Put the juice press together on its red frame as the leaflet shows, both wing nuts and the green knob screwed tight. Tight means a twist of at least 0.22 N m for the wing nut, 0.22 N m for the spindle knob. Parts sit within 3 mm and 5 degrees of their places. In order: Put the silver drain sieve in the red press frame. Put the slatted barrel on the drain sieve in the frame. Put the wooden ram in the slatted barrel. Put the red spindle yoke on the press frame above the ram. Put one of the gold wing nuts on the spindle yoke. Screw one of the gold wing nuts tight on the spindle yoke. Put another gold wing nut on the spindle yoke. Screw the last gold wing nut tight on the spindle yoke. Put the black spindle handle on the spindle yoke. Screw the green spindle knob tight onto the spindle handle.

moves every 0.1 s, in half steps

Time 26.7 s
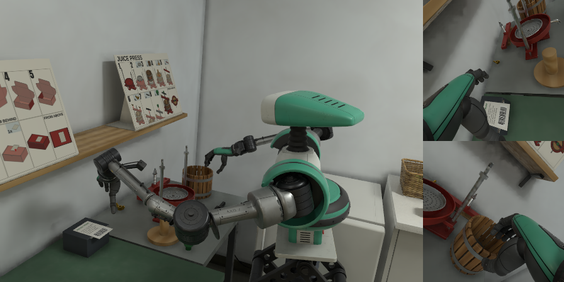C516 R512653666467593513414465536049t515515624i521579625m504579625r488580622l473582609e631593651 L426644537500600500521500402096t515531612i521376612m504375613r487375609l470379589e494620468

hold
R500498500
hold
R497508501t500505500i500495500m500495500r500495500l500497500
R494526504
R492542506t500505500i500495500m500495500r500495500l500497500
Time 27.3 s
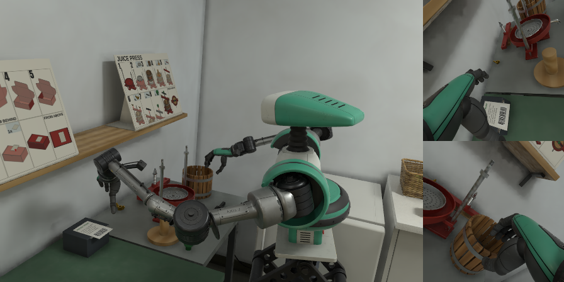C516 R511655666467594513414465536043t515518624i521576625m504575625r488576622l473579609e630594652 L426644536500600501521500402096t515531612i521376612m504375613r487375609l470379589e494620468

R494546506502500501500t500504500i500495500m500495500r500495500l500497500
R497544503t500504500i500495500m500495500r500495500l500496500
R497540501t500504500i500495500m500495500r500495500
R500530500t500504500i500495500m500495500r500495500l500496500
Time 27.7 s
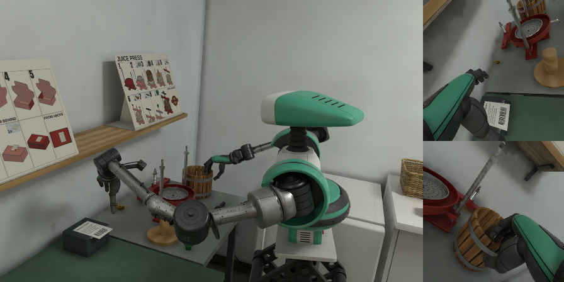C516 R510665667467593514414464536033t515522624i521570625m504570625r488571622l473575609e627598654 L426644537500600500521500402096t515531612i521376612m504375613r487375609l470379589e494620468

R500514500t500504500i500495500m500495500r500495500l500496500
Rt500504500i500495500m500495500r500495500l500496500
Rt500504500i500495500m500495500r500495500l500501500
Rt500504500i500495500m500495500r500495500
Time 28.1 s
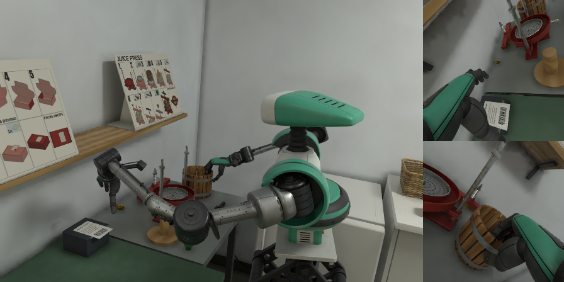C516 R510666667467593514414464536022t515527624i521564625m504564625r488565622l473573610e627599655 L426644537500600500521500402096t515531612i521376612m504375613r487375609l470379589e494620468

Rt500505500i500495500m500495500r500495500
Rt500505500i500495500m500495500r500495500
Rt500504500i500495500m500495500r500499500l500501500
Rt500505500i500495500m500495500
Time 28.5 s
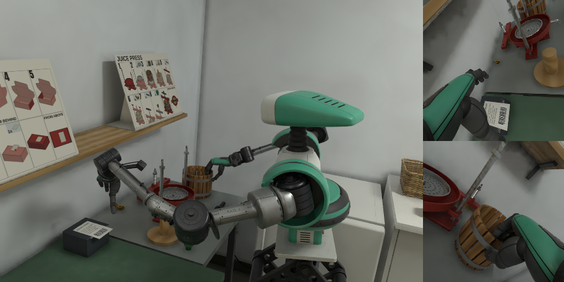C516 R510666667467593514414464536011t516532624i521558626m504558626r488561622l473575609e627599655 L426644537500600500521500402096t515531612i521376612m504375613r487375609l470379589e494620468

Rt499505500i500495500m500495500r500500499
Rt499502500i500499500m500499500
Rt501515494i499491496m500495497r500497499
Rt504531485i499482492m500491495r500495498l500499500
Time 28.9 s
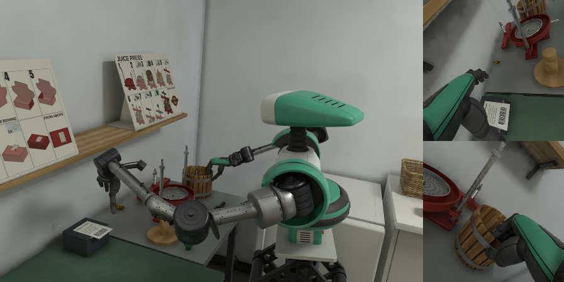C516 R510667667467593514414464536005t515535624i521556625m504555626r487561622l473576609e627599655 L426644537500600500521500402096t515531612i521376612m504375613r487375609l470379589e494620468

Rt506542475i499476487m501487492r501493498
Rt506540477
Ri498476488m501486493l500498500
Rr500494498
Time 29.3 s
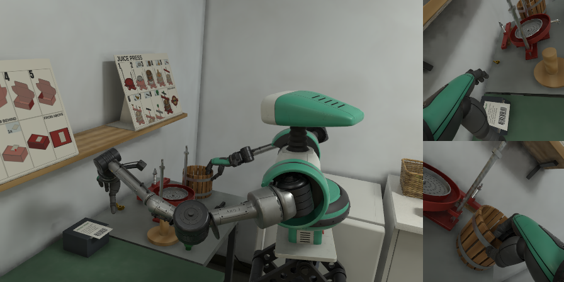C516 R510667667467593514414464536003t516538623i520556625m504555625r488560621l473574609e626599655 L426644537500600500521500402096t515531612i521376612m504375613r487375609l470379589e494620468

Rt505538478
Ri499475487l500498500
R503496499
hold
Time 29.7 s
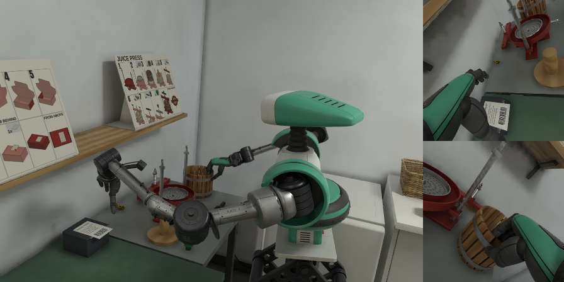C516 R510667667467594514414465536002t517537623i521556625m503554625r488558621l472572609e627599655 L426644537500600500521500402096t515531612i521376612m504375613r487375609l470379589e494620468

Rt503538477m502488493l500498500
R500496500
hold
R500492500t502538478l500497499
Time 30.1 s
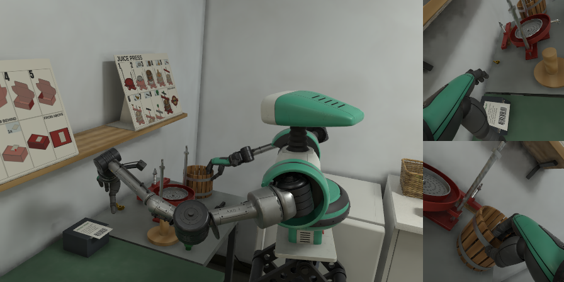C516 R510667667467594514414465536002t518538623i522556625m506554625r488558621l472571610e627599655 L426644537500600500521500402096t515531612i521376612m504375613r487375609l470379589e494620468

R501476498
R503456499
R513434500500496500500
R525420502500490500500t501538478i497474487l501498500
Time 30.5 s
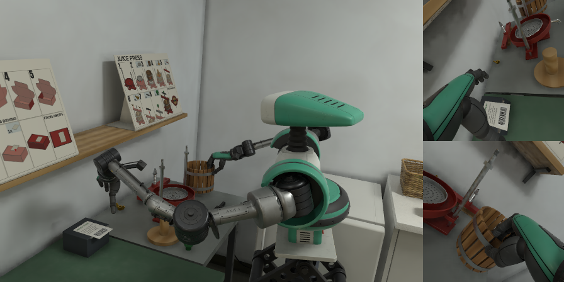C516 R512657667468594513413466535002t518537623i522556626m506554625r488558621l472569609e629595653 L426644537500600500521500402096t515531612i521376612m504375613r487375609l470379589e494620468

R535426501501486503500
R540440500501482503500e528420452
R544452502499480502500
R540454500501480503500
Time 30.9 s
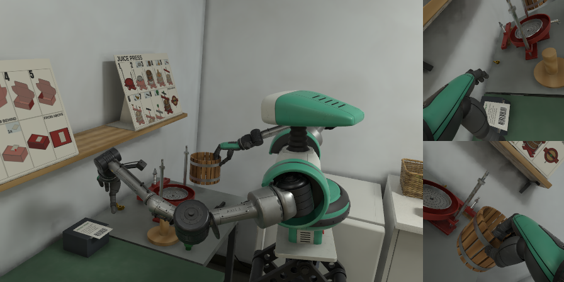C516 R520646667466594508409465523002t518538623i521556626m506554625r488558621l473568609e633577644 L426644537500600500521500402096t515531612i521376612m504375613r487375609l470379589e494619468

R534460492501480503500
R527466482501480503500t500538478i498473486m499487493e449392443
R526468479499478502500e481444456
R526468477497476501500e525496470
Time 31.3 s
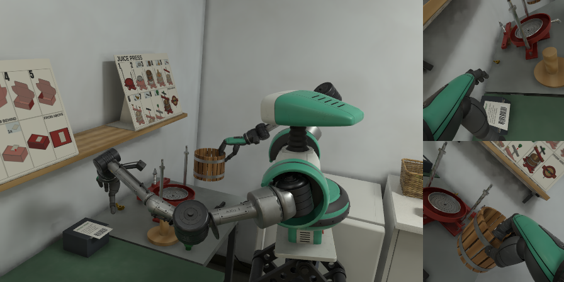C516 R525639663465593504407464509002t518538623i520556626m507554625r488558621l473568609e625554632 L426645536500600500521500402096t515531612i521376612m504375613r487375609l470379589e494619468

R529472469498474499500e552530481
R526472458500470500500e563548487
R521472450499468502500e558550490
R511472434499464502500e536538493
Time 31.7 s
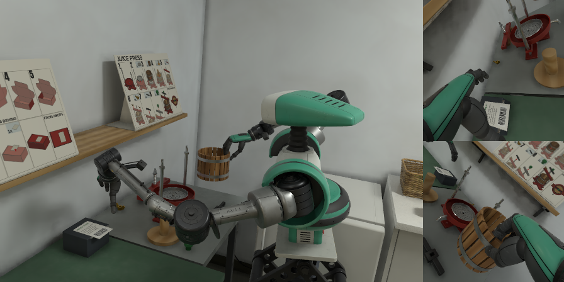C516 R530634654465593496407464490002t518538623i520556626m507554625r488557621l473568609e635560629 L426644537500600500521500402096t515531612i521376612m504375613r487375609l470379589e494619468

R497474419500460500500t499538478r501497499e515518501
R474478412500460500500
R453486411499464502500
R433494417499472502500
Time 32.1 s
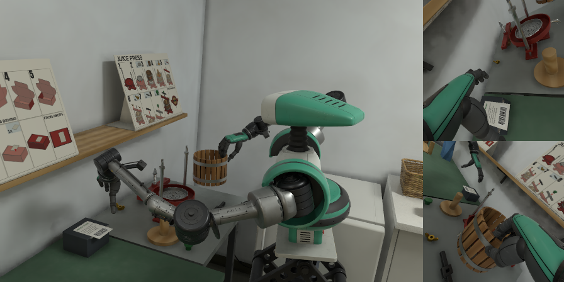C516 R523630636468594488413466465002t518538623i520556626m507554625r488557621l473568609e634562632 L426644536500600500521500402096t515531612i521376612m504375613r487375609l470379589e494619468

R417500425499484504500
R404502441497500503500
R395502459499516504500
R393502480499530504500t499537479m498487492r500498499l500498500
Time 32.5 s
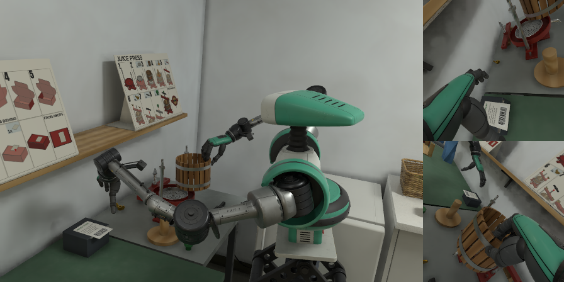C516 R504632625468594488412466467002t518538623i520556626m507554625r488558621l473568609e617559643 L426644537500600500521500402096t515531612i521376612m504375613r487375609l470379589e494619468

R399506492501538504500
R417518502501536504500
R438530503501530504500
R465536505500518506500t499537479m501488494r500498500
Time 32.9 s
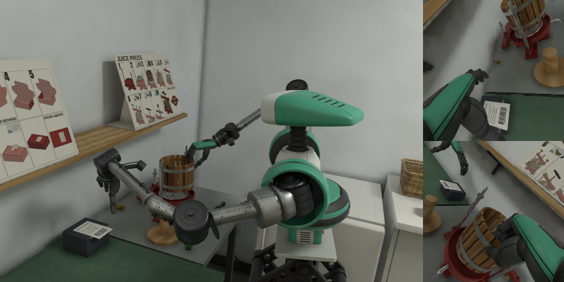C516 R488637625467594495407466486002t517538623i520556626m503554625r488558621l474567609e597555646 L426644537500600500521500402096t515531612i521376612m504375613r487375609l470379589e494619468

R486534504
R496520505501504504500
hold
R500496500t499537479r500497499
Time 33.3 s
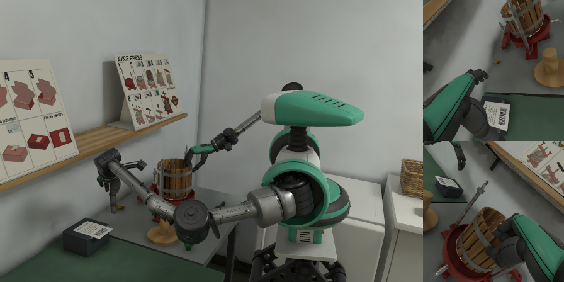C516 R487641625466594496407465488002t516538623i520556626m502554625r488557621l474567609e594559650 L426644537500600500521500402096t515531612i521376612m504375613r487375609l470379589e494619468

hold
hold
hold
R500498500501500504500
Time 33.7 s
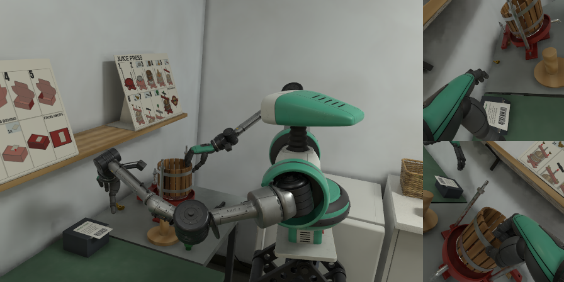C516 R487641625465594496407465488002t516538623i520556626m502553625r488557621l473567609e594559650 L426644537500600500521500402096t515531612i521376612m504375613r487375609l470379589e494619468

R500498500
hold
Rt498537479i499473485m503488493
hold
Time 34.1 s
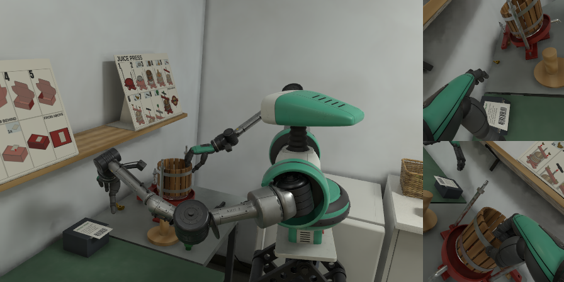C516 R487641625464593496407464488002t516537623i520556625m502554625r488557621l474567609e594560651 L426644537500600500521500402096t515531612i521376612m504375613r487375609l470379589e494619468

hold
R502500494499500502500
R502504488499500504500
R503510484498500506500
